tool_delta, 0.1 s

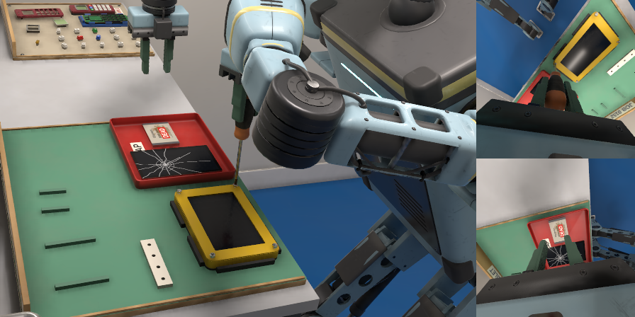R -100 545 1231, 2 100 2, 93 -2 36, 34. L 78 514 1014, 1 100 -1, -68 0 -74, 29. Base. Camera 708, 7 52 85, 99 -13 0

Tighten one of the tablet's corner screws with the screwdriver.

R500500500 L501500497500500498471 B500500500
